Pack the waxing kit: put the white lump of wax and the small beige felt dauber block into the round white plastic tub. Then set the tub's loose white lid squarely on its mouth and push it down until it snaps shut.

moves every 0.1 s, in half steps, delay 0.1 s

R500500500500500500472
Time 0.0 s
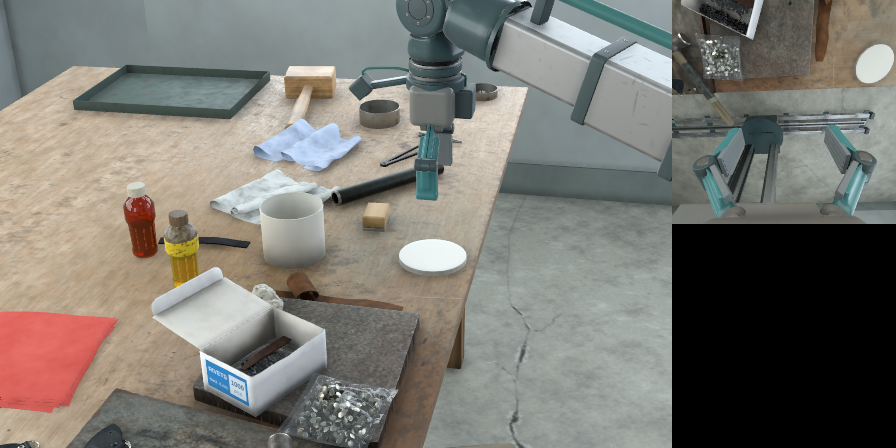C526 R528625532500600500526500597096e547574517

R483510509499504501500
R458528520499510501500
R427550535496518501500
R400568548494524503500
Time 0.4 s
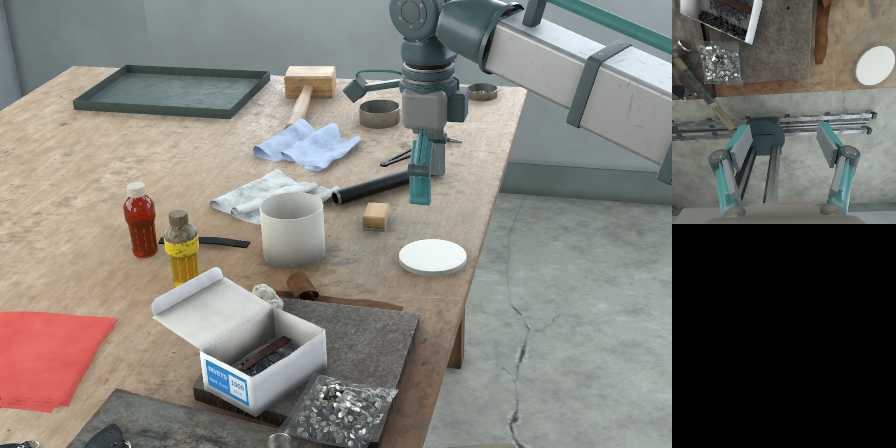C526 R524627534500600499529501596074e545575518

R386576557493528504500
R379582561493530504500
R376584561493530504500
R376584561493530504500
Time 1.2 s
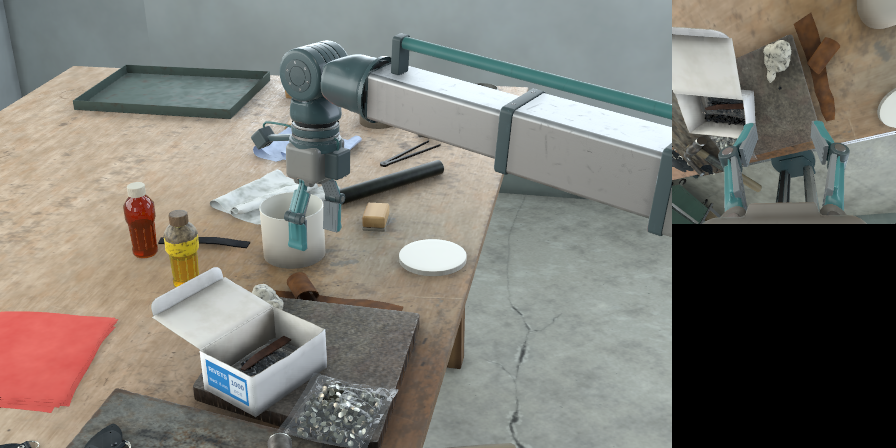C526 R486653553495600493558509581068e511597541

R425550536496520504500
R455530520497512503500
R480514509
hold
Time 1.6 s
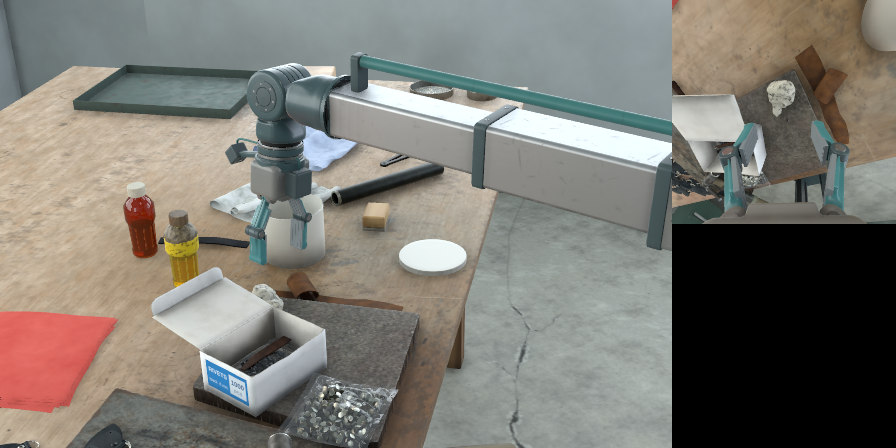C526 R474661559492599491566512574068e499605548

hold
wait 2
R487528504500498500500
R477554506
R476580505
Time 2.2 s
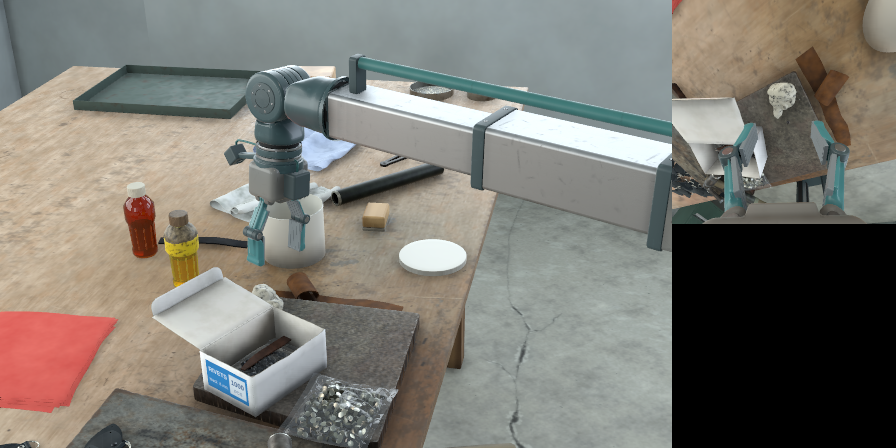C526 R473662559492599491566512574068e498606549

R482588499
R490588493
R493580493
R494556494
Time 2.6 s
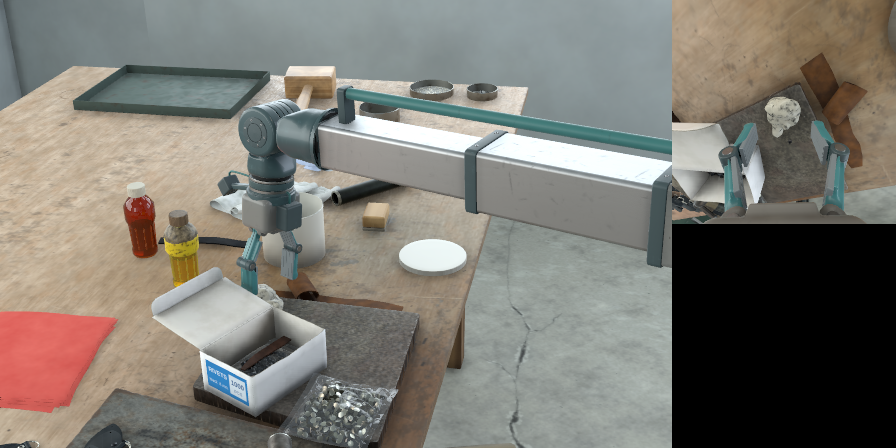C526 R470675559492599491566512574068e495618549

R497530497
hold
R500504500500500500481
hold
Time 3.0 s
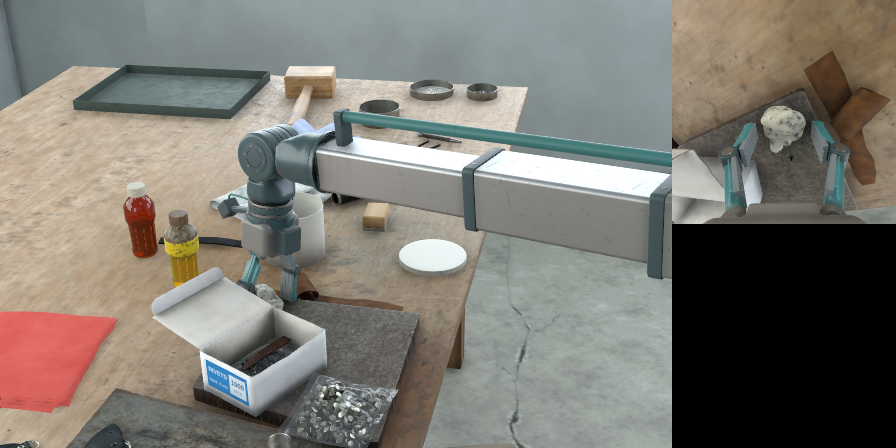C526 R469683558492599491566512574068e494624549

R500500500
hold
hold
R500502500500500500497
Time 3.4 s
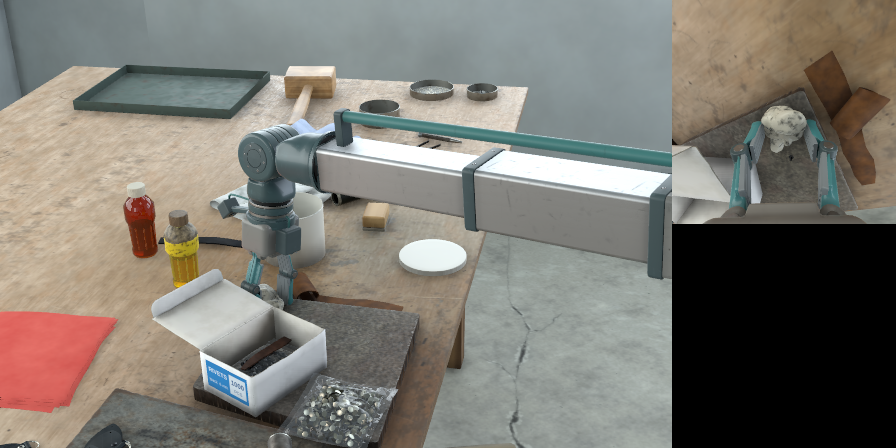C526 R469682558492599491566512574051e494624549

hold
hold
hold
hold
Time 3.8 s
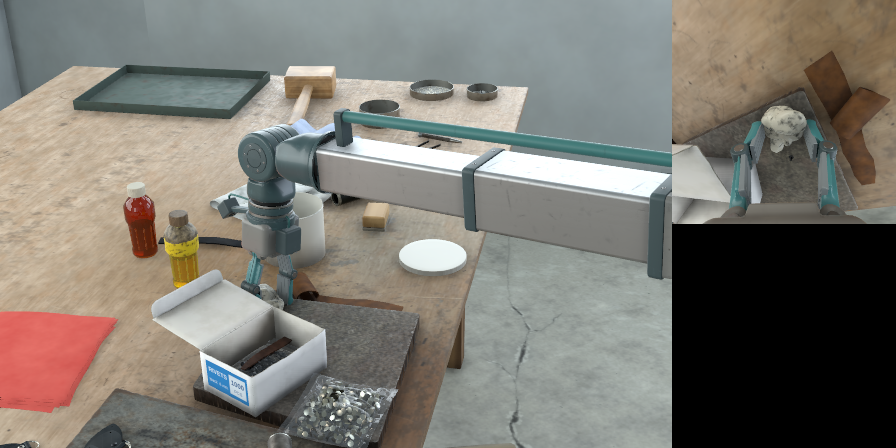C526 R469682558492599491566512574051e494624549

hold
hold
hold
R501494501
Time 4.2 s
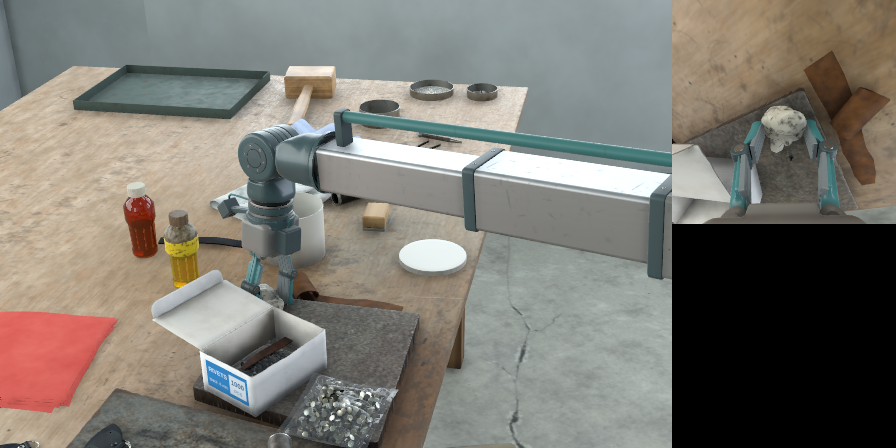C526 R469682558492599491566512574051e494624549

R501482501
R504448507
R509412517
R512392539501500499500
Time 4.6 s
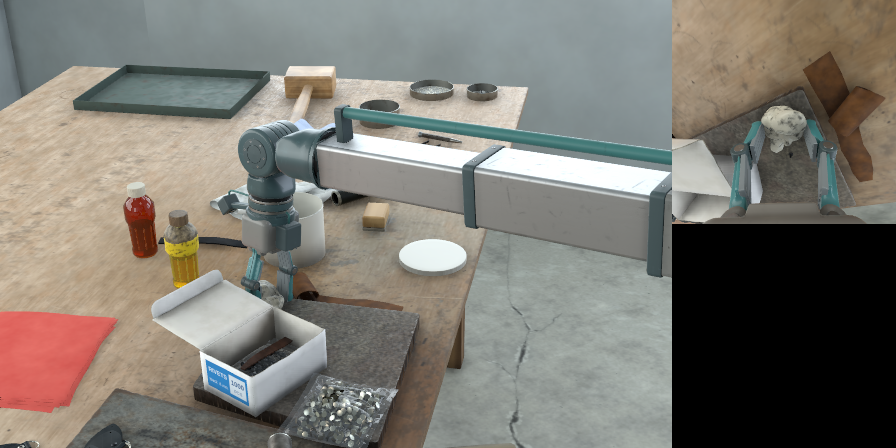C526 R470680559492599491566512574051e495622549

R514390566
R514416597504498496500
R516446621506498494500
R516474638507500493500
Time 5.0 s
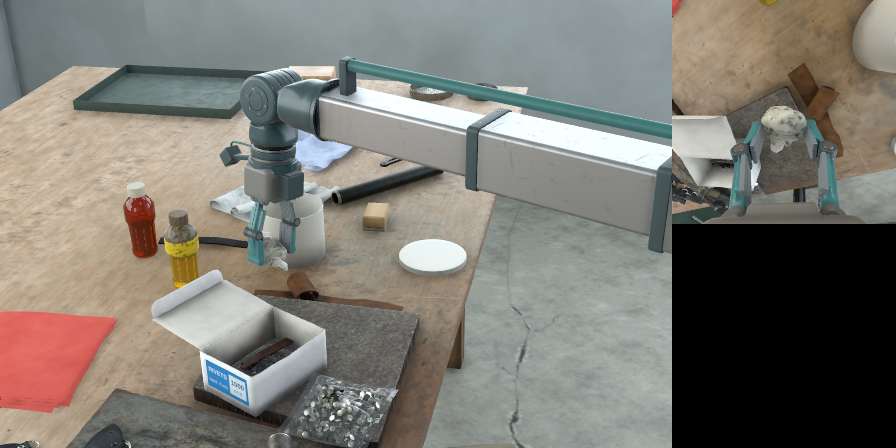C526 R472663568493599492566511574051e496607557

R514492646507500493500
R514500648510500493500
R513504647510500493500
R512504634508500494500
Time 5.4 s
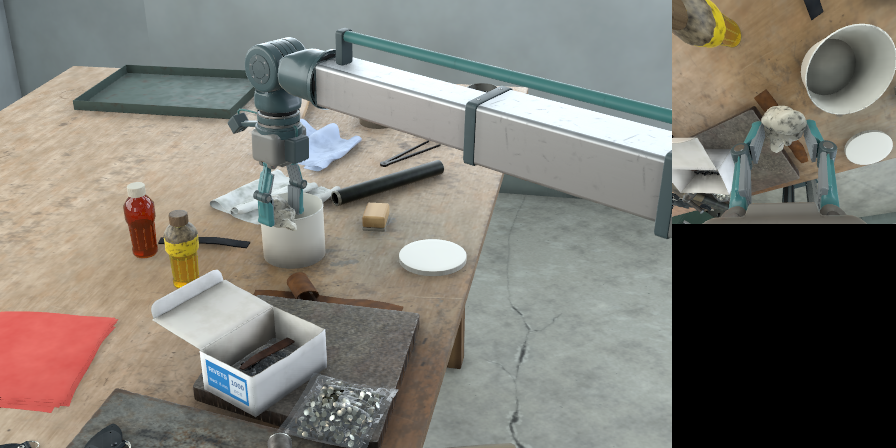C526 R474660590497600496566506575051e495604576

R511504617506500494500
R507504582
R505502547503500497500
R503500520
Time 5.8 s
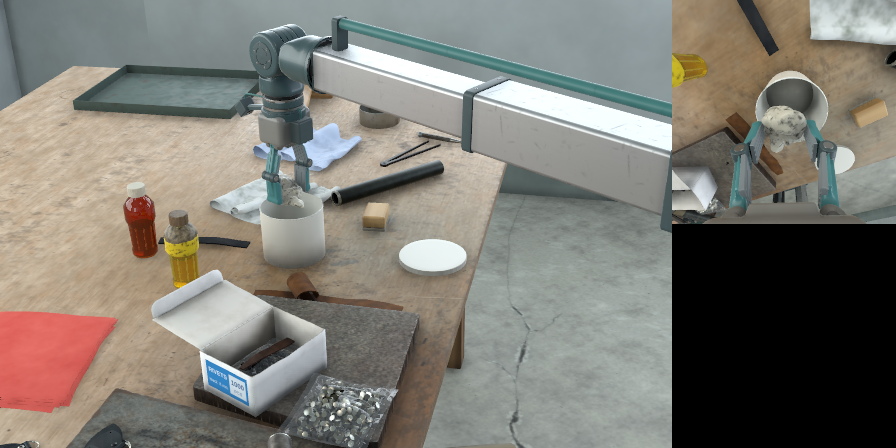C526 R476661610500600499566501575051e494604593

hold
hold
hold
hold
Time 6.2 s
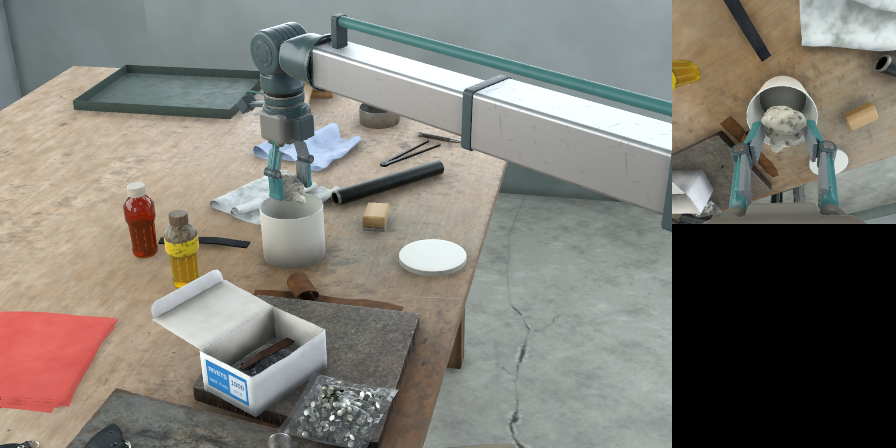C526 R476661613500600500566500575051e494604595

R500526497
R500554494
R500580494
R500590497
R500592500
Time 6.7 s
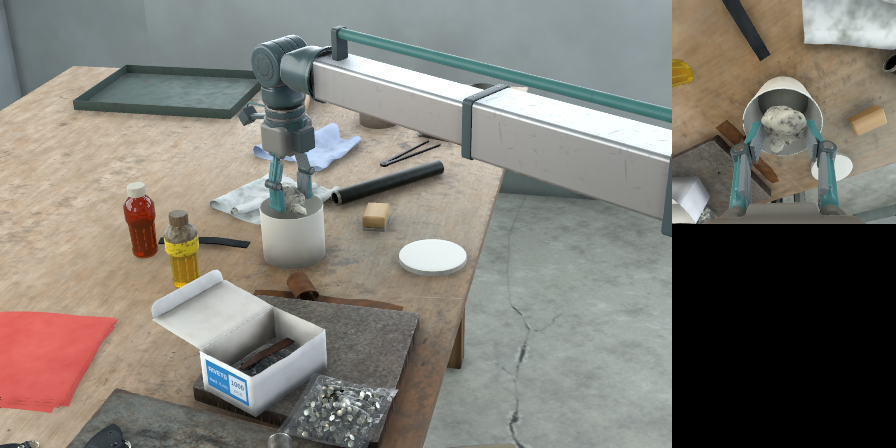C526 R476667612500600500566500575051e494610594

R500588500
R500576500
R500560500501500501506
R500538500
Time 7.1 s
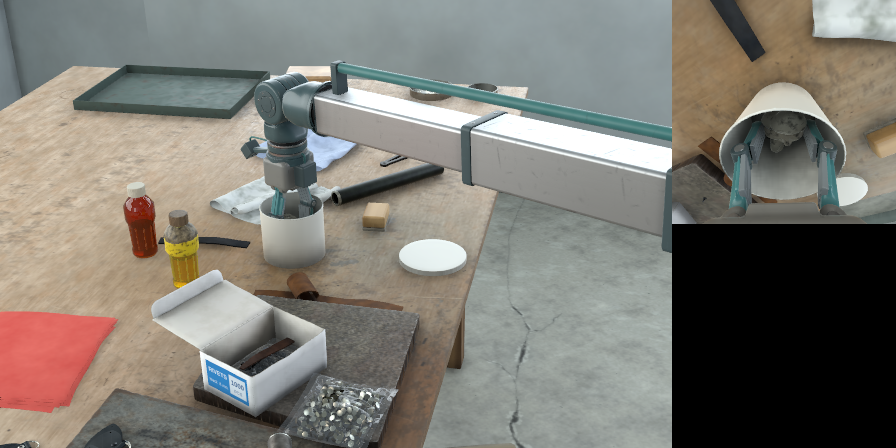C526 R476682612500600500566500575051e494623594

R500520500
R500506500500500500500
R500502500
hold
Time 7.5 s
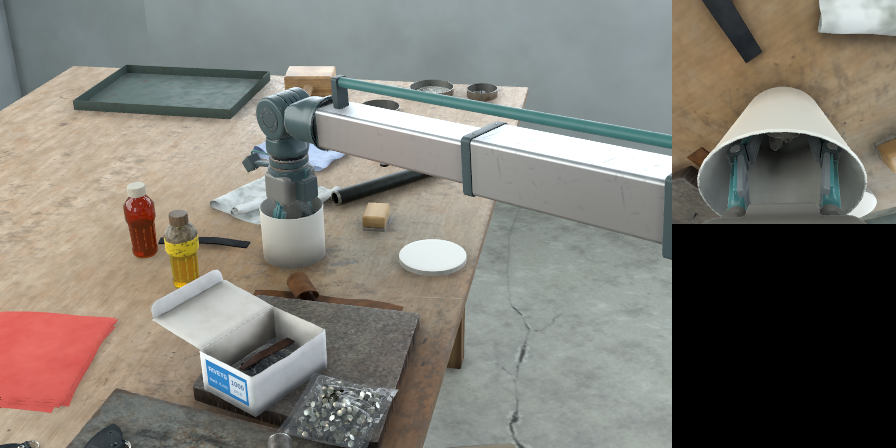C526 R476687612500600500566500575057e494628594

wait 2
R500468500
R500434500
R500394500
R503374500500502500500
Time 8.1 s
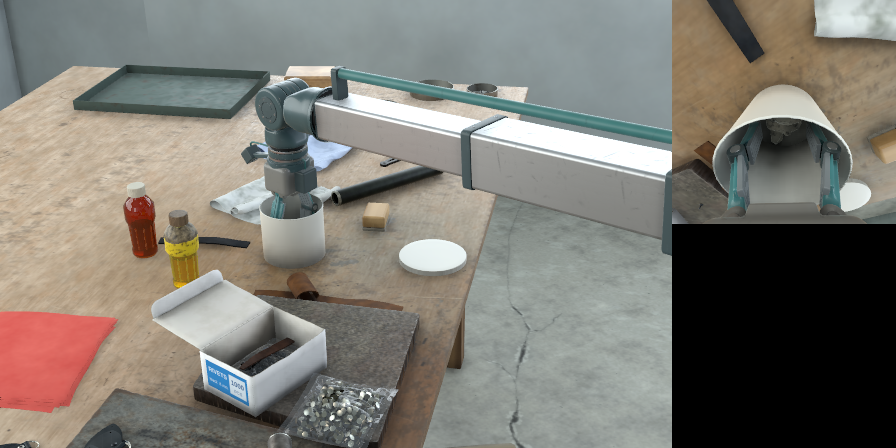C526 R476681612500600500566500575057e494624594

R514376511500510500500
R530392521500522500500
R550428535500540500500
R563462545500558500500
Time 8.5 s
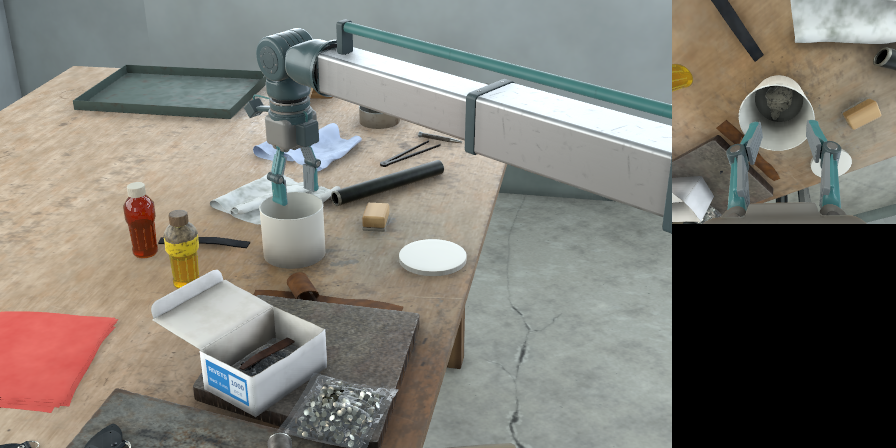C526 R479662614500600500571500570057e496607595

R573490551500570500500
R576508554500574500505
R578520557500576500500
R580528558500578500500
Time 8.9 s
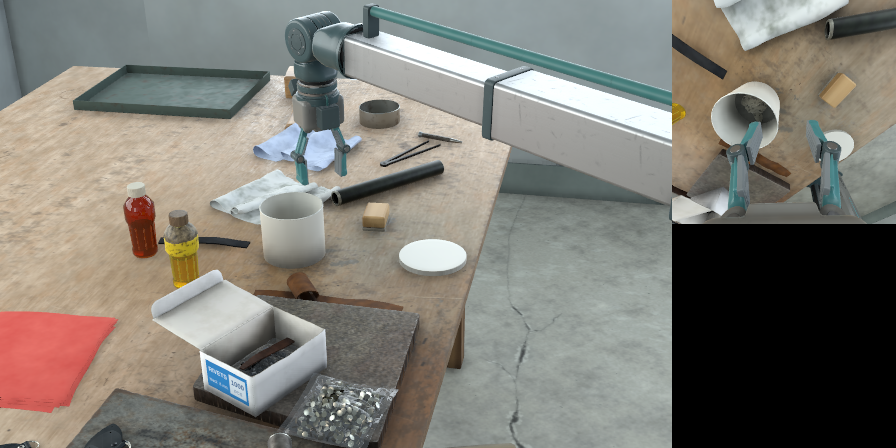C526 R490659622500600501592500539057e505603602

R584534560500578500500
R583538558500576500500
R574538553500568500500
R561534543500558500500
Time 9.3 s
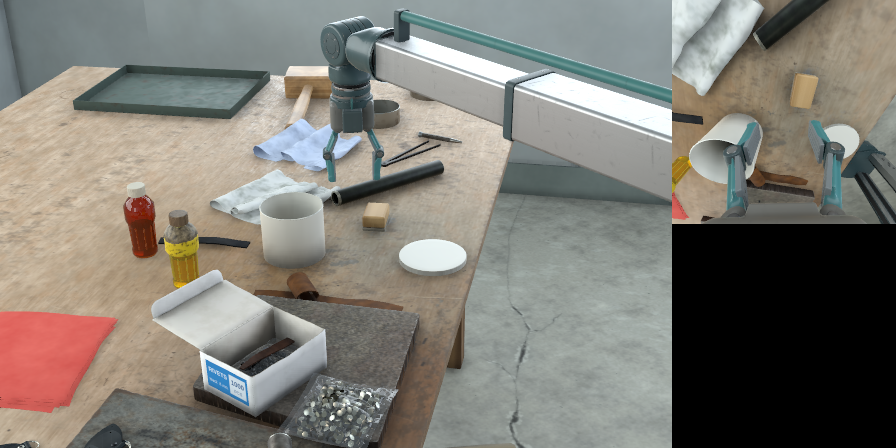C526 R504665632500600500600500496062e517607610

R541524529500540500500
R523514517
R510506507500510500500
hold
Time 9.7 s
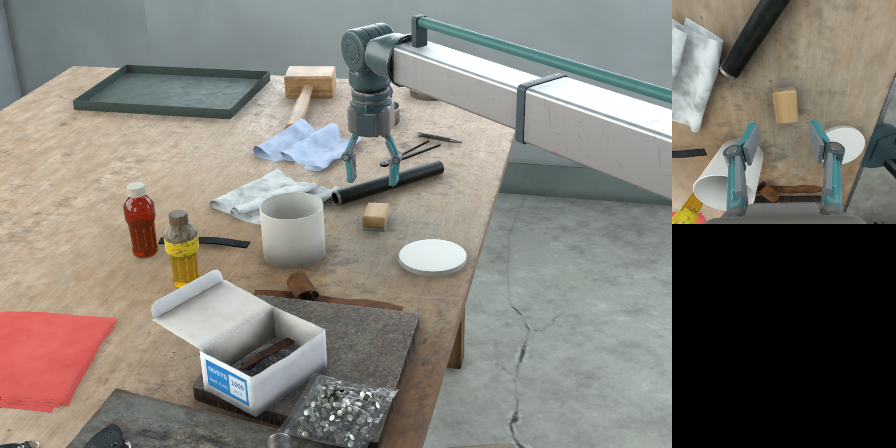C526 R510669636500600500597500475062e525611615

hold
R500500500
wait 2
R501524501500494500500
R504550504500488500500
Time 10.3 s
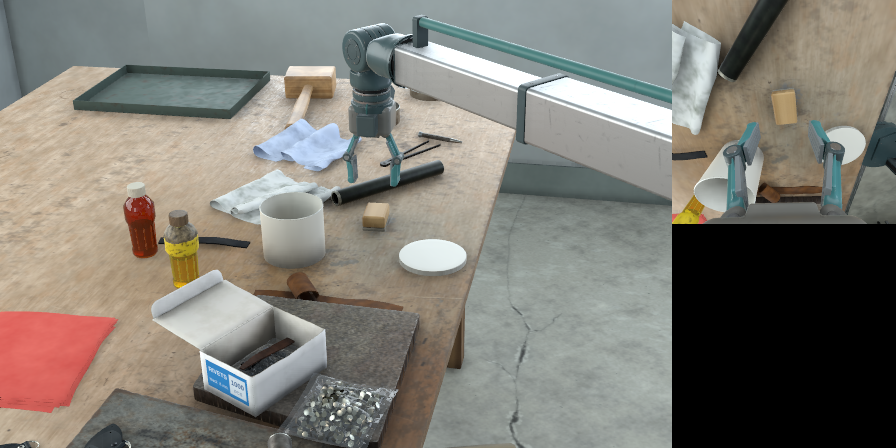C526 R511669637500600500596500474062e525612616

R503574506500488500500
R503582506500490500500
R501578501
R501568501
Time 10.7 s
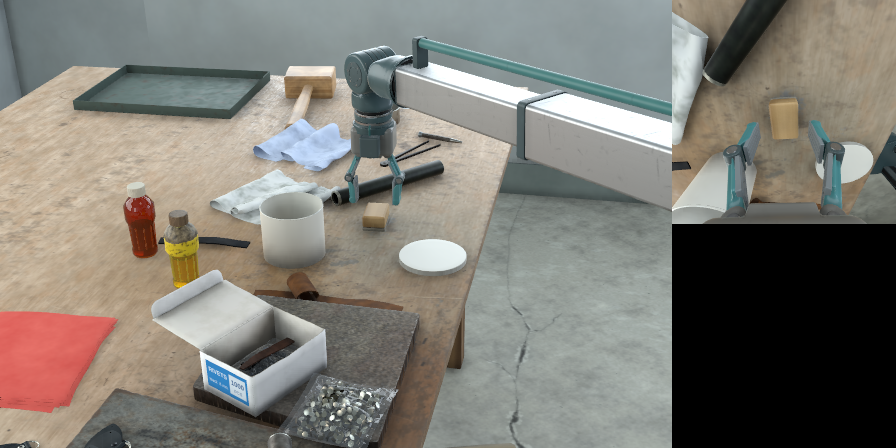C526 R511680637500600500598500480062e525620616

R500546500
hold
hold
R500502500500500500460
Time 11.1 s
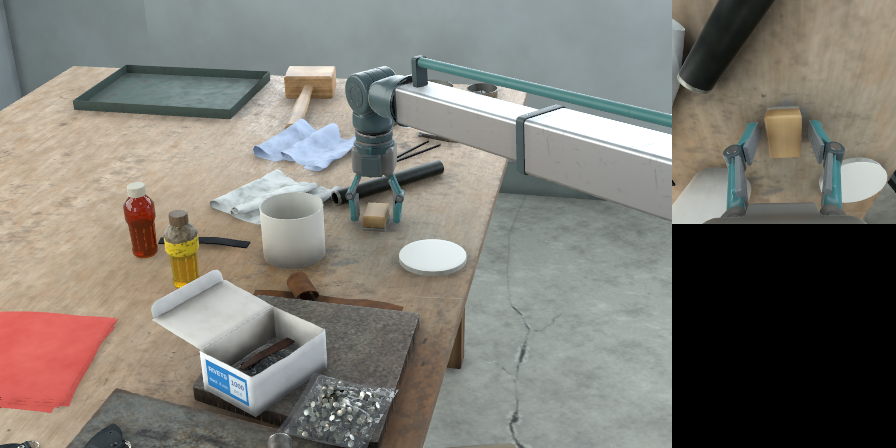C526 R511688637500600500598500480062e525628617

R500500500500500500460
R500500500500500500460
R500500500500500500460
R500500500500500500460
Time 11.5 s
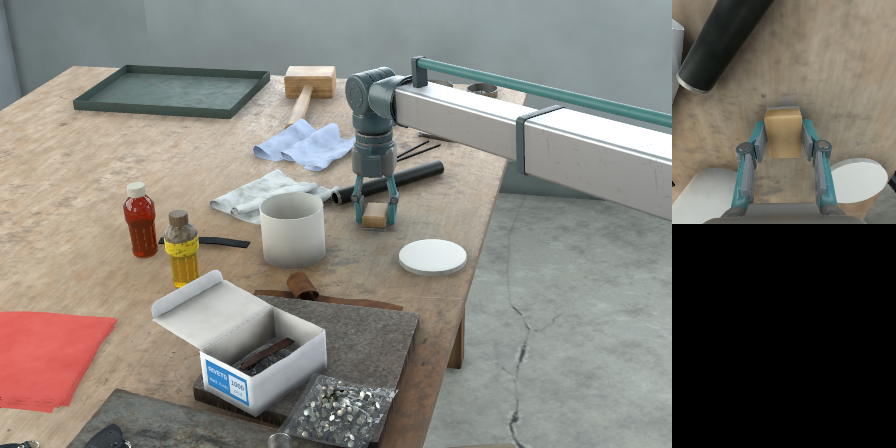C526 R511688637500600500598500480039e525628617

R500500500500500500490
R500500500500500500490
R500500500500500500490
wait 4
R500464500
R499424499
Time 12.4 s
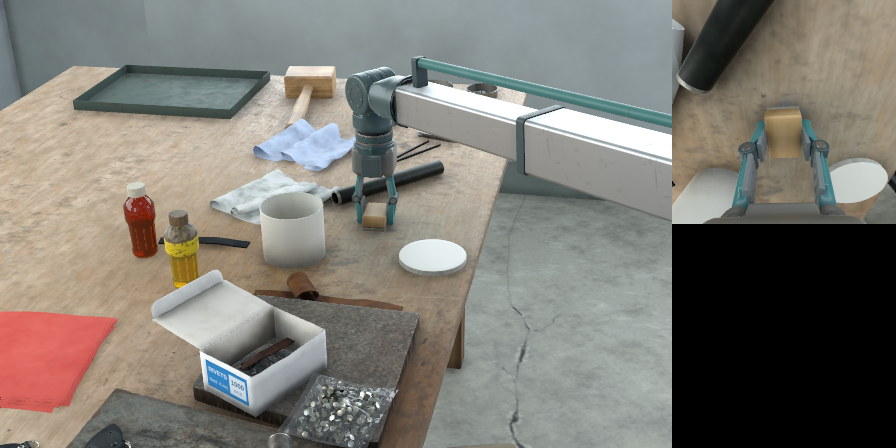C526 R511688637500600500598500480039e525628617

R493384496
R484368487500498500500
R469382481500484500500
R456410471500468500500
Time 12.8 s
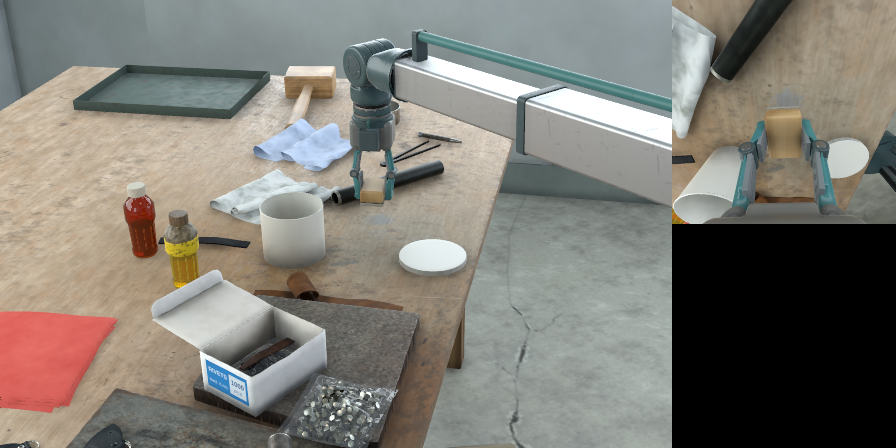C526 R510673637500600500598500481039e525615616

R446440464499452499500
R439464460500442500500
R432482456500436500500
R427494451500434500500
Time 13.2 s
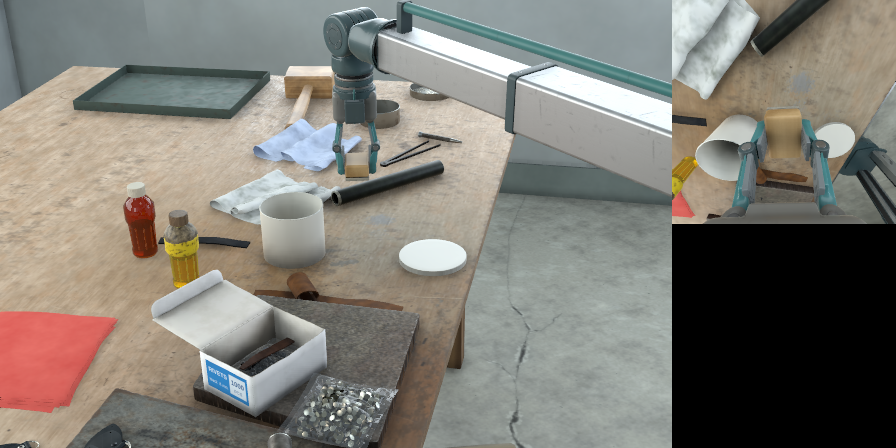C526 R502660632500600500600500503039e517604611

R422500449500432500500
R420504447500432500500
R419504446500432500500
R420504447500434500500
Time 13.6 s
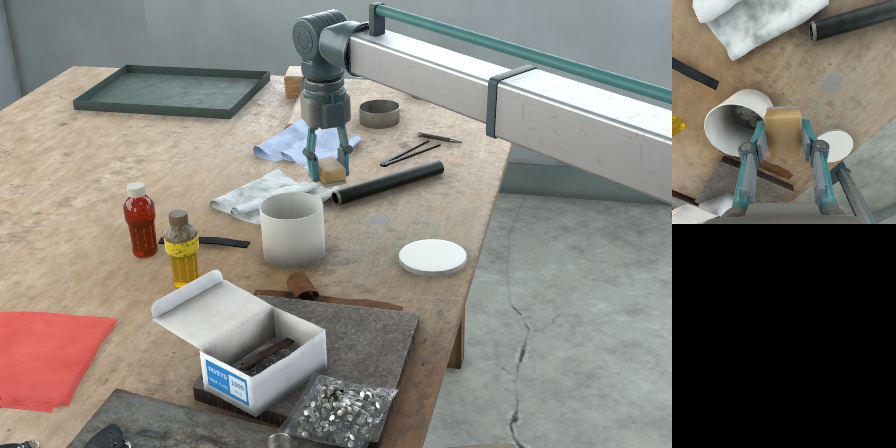C526 R490660623500600500592500540039e506603604

R426504453499440501500
R436504460499448501500
R456502471499464501500
R476500485500480500500
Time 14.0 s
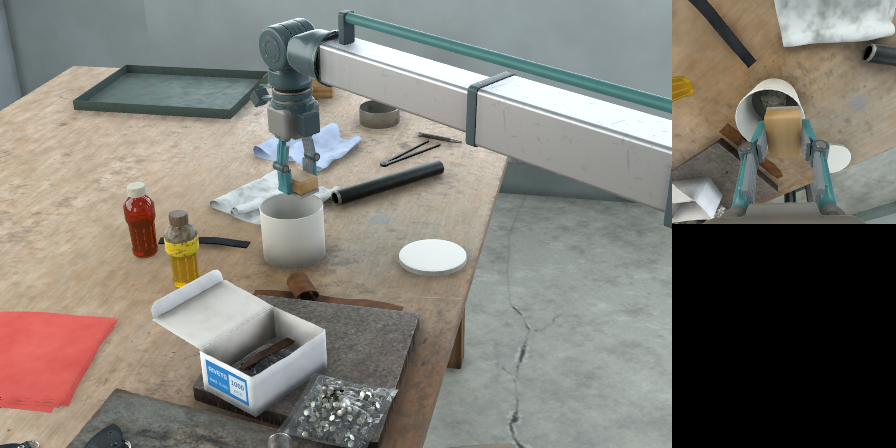C526 R478660616500600500573500569039e495604598

R490500493
hold
hold
hold
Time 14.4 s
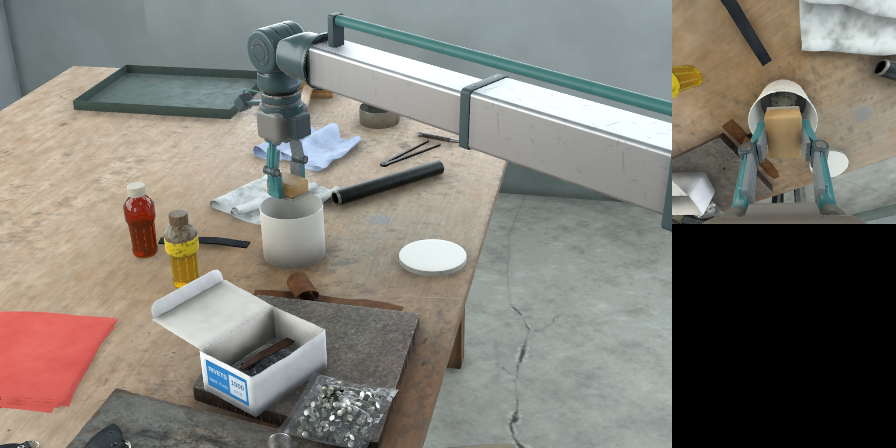C526 R475661614500600500566500575039e492604596

hold
R500528500
R500556497
R500580497
R499586499
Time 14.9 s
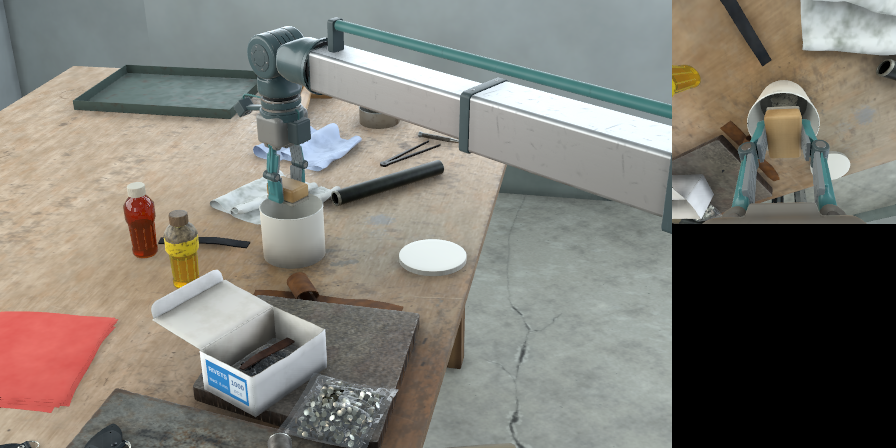C526 R475664613500600500566500575039e492607596

R500578500
R500562500500500500510
R500540500
hold
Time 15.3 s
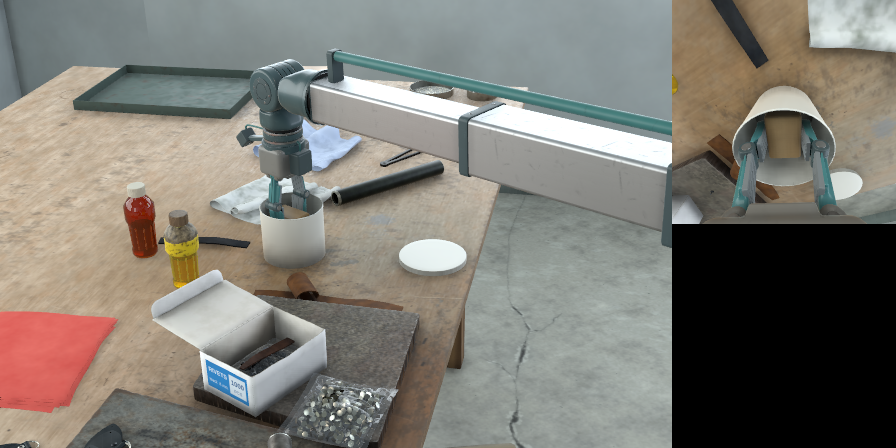C526 R474677613500600500566500575039e492619596

hold
hold
hold
R500470500
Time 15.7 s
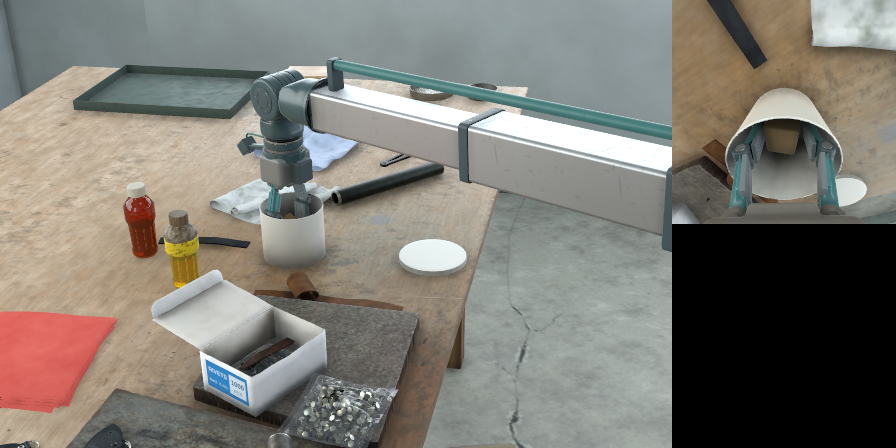C526 R474679613500600500566500575049e492621596

R503436500
R508400500
R521388496500498500540
R554412491500488500540
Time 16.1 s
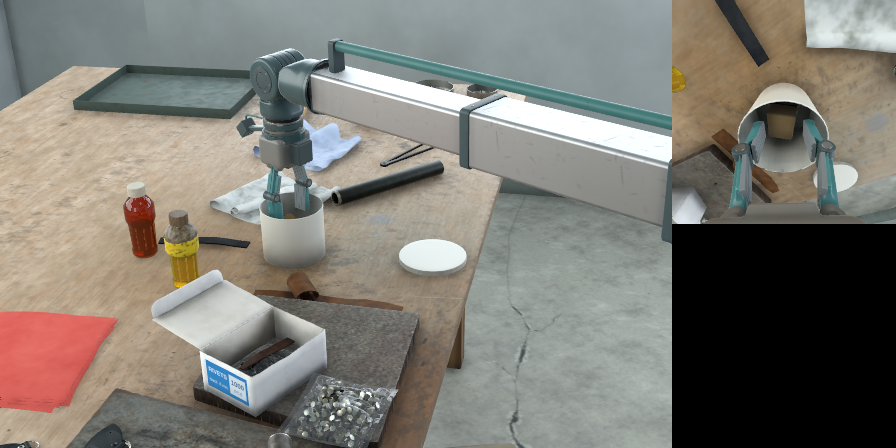C526 R475669613500600500566500575049e493614595

R590448485500476500540
R619486482500468500540
R631510480500466500532
R634522477500466500500
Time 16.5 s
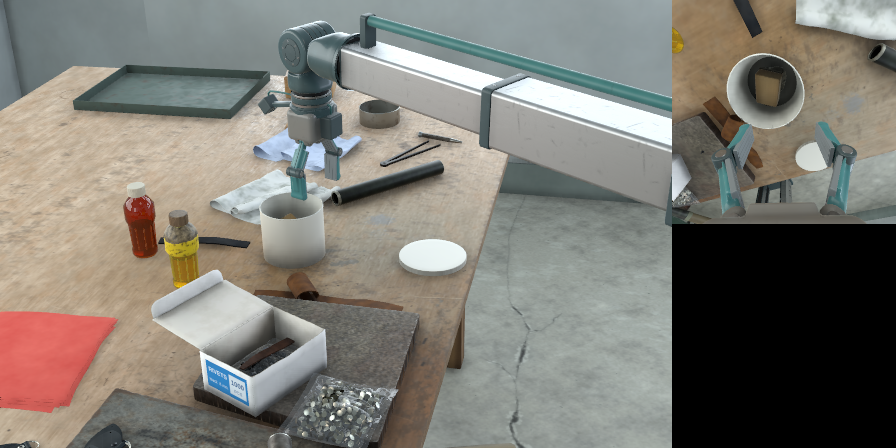C526 R489661611500600500556500583083e504604593

R634526477500466500500
R636526479500466500500
R633526479500468500500
R621526482501470499500
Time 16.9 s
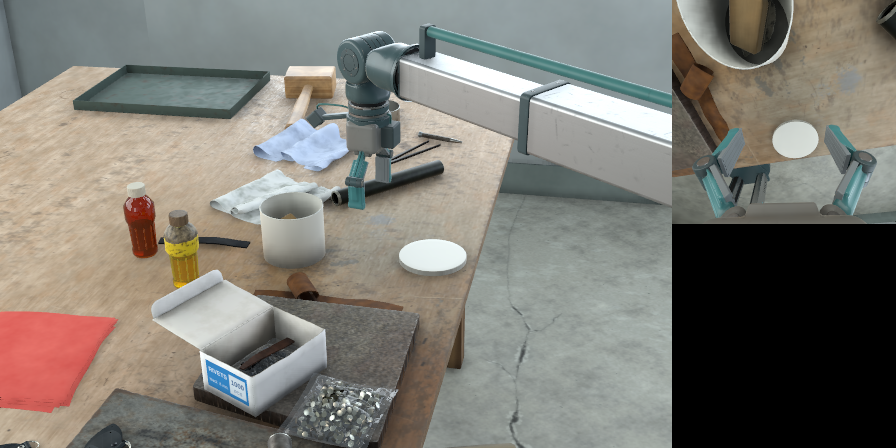C526 R508664608499600500542500591096e525607588

R603522483501474499500
R571516488
R541508492499490499500
hold
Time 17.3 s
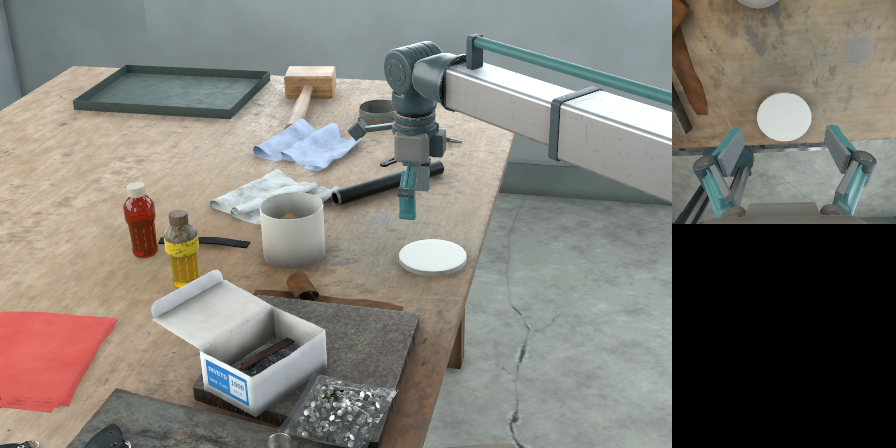C526 R527668605500600500527500596096e541611584

hold
hold
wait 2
R489522503503502511500
R477544506507502524500
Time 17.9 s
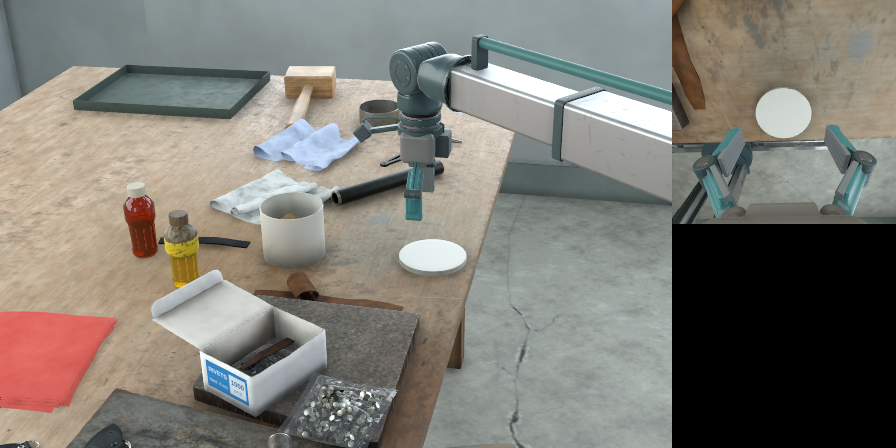C526 R528668605500600500526500597096e543611584

R469566509510500535500
R466578509512500539500
R472590506510500532500
R479592504506500523500
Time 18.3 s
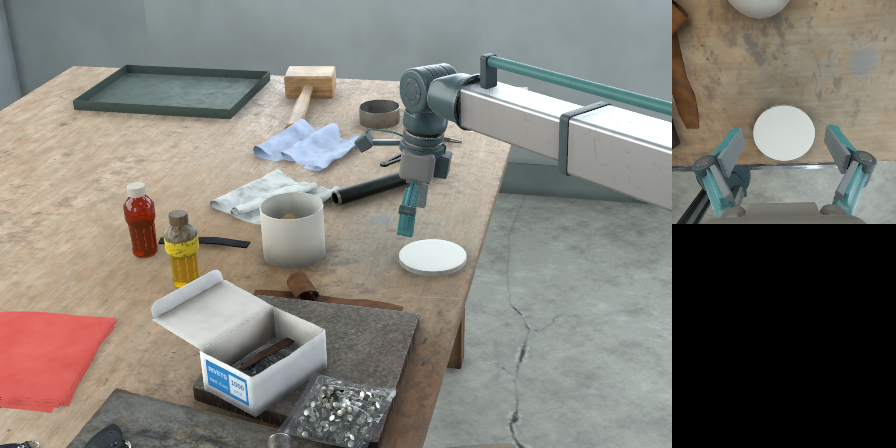C526 R524677606485599504526500597096e547619583

R489574503
R497548500
R511524497
R527510493
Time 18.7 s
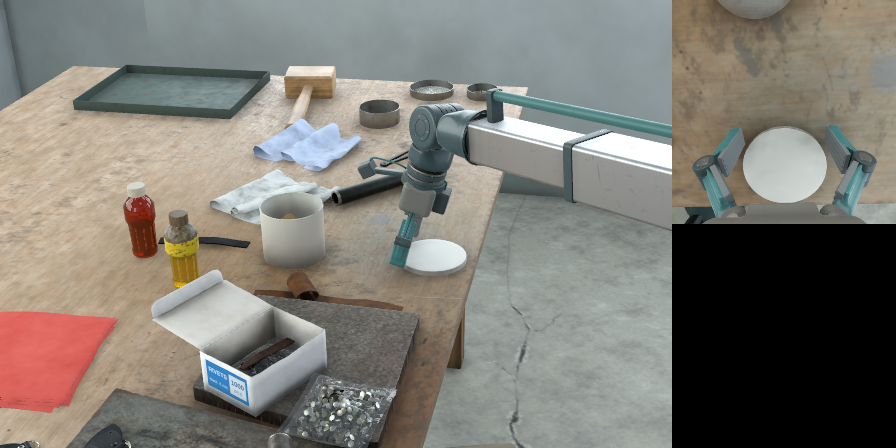C526 R521690606475597507526500597096e550631582

R542504488
R551502485
R548500485
R539500488
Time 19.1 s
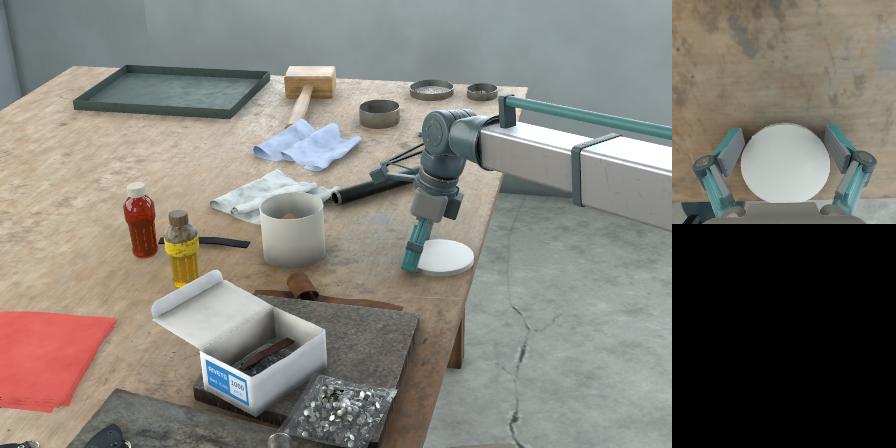C526 R527691605475597507526500597096e555633580

R525500494
hold
hold
hold
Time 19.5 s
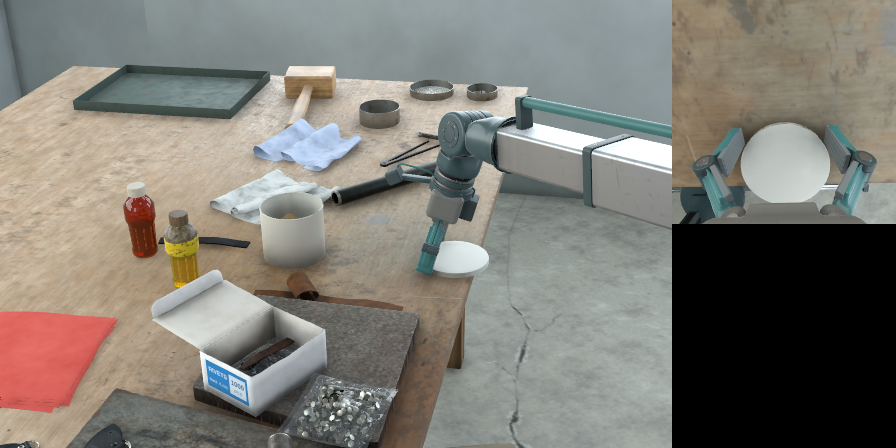C526 R532691603475597507526500597096e560633578

hold
R501464499
R506432497499502501460
R521422493487514516460
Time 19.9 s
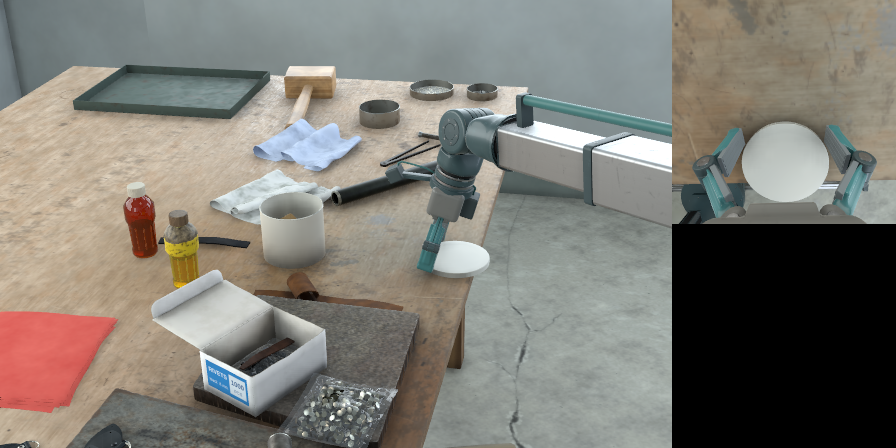C526 R532688603475597507526500597096e560632578

R534438488475528534460
R549462484462538550460
R559480482455544560460
R565490479453546563460
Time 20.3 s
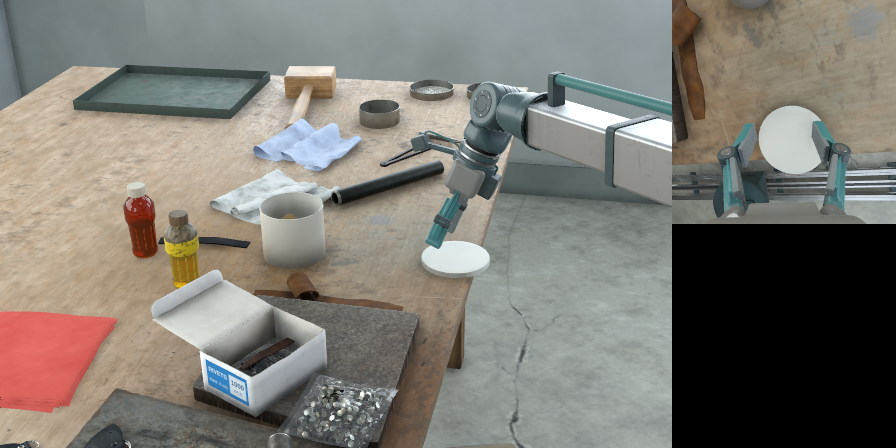C526 R538679601458591499538519590063e570624580

R569496481451548564470
R569496481451548564500
R572498481451548564500
R572500481451548564500
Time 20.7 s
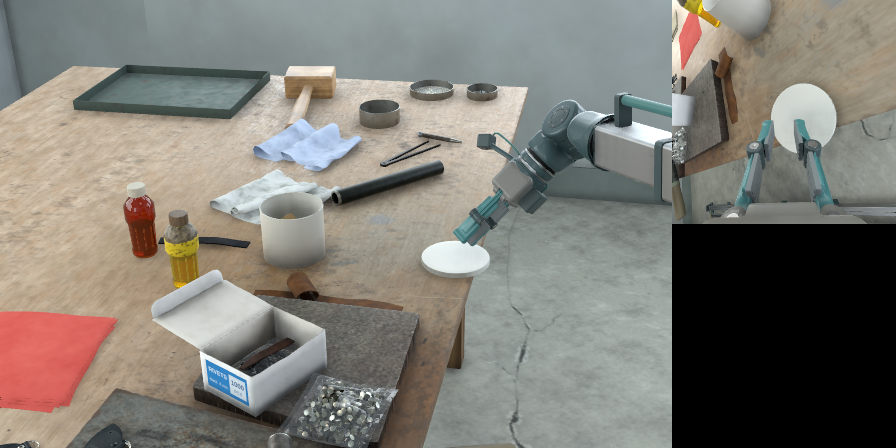C526 R549678598427568492546557568025e595634579

R573506482451550564500
R565512485451550564500
R551520488451550564500
R532530495451548564500
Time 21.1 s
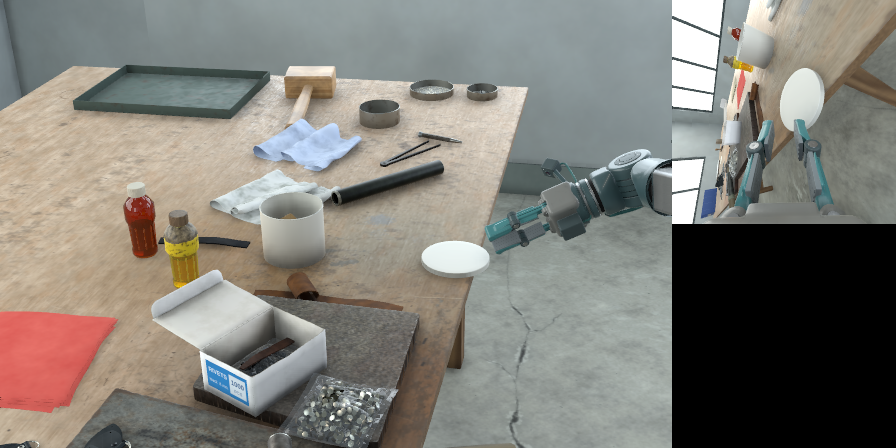C526 R560680595407537501535586536025e616649572

R517542500453548563500
R504552504461542554500
R497558506469532543500
R494546506481520526500
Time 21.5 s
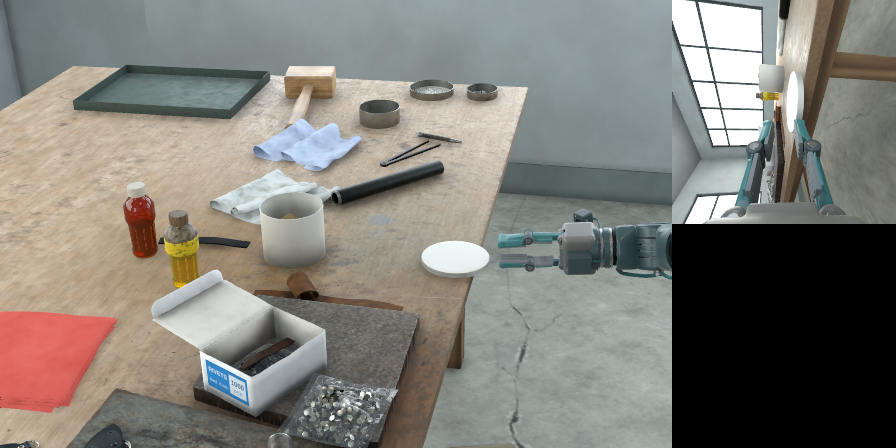C526 R562686595402507520509599507025e623669562

R496530504489510514500
hold
hold
hold
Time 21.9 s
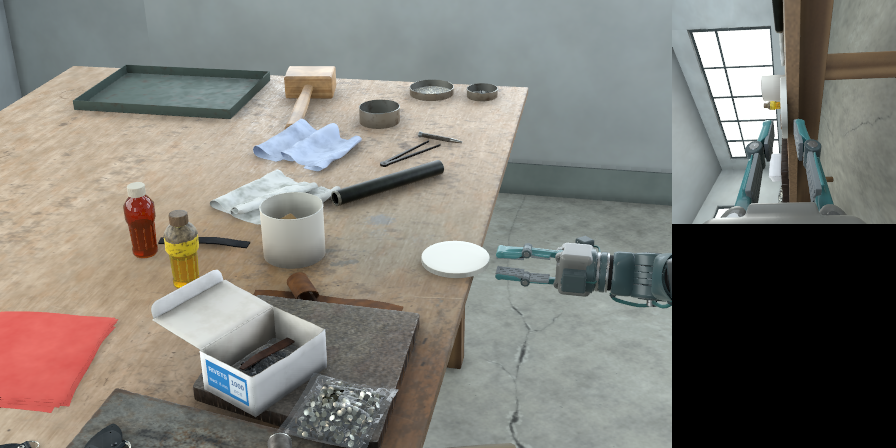C526 R562691595403500526500600500025e622679559

R499500499
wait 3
R487500504
R476500507
R475500509
